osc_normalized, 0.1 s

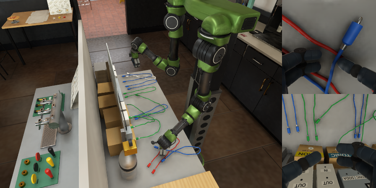R 316 -420 350, 0 18 -98, -20 96 17, 23, tips 0 -21 130, 12 20 130, -12 19 130. L 277 233 5, 0 0 -100, -33 -95 0, 25, tips 0 22 129, 12 -20 131, -12 -20 131. Base. Camera 590 912 1229, -17 -73 -66, -97 25 -2

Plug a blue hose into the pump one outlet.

[0.002, 0.000, -0.001, 0.000, 0.000, 0.000, 0.64, 0.000, 0.000, 0.000, 0.000, 0.000, 0.000, 0.000, 0.000, 0.000, 0.002, 0.000, 0.059, 0.000, 0.000, 0.000, 0.55, 0.000, 0.000, 0.000, 0.000, 0.000, 0.000, 0.000, 0.000, 0.000, 0.000, 0.000, 0.000]
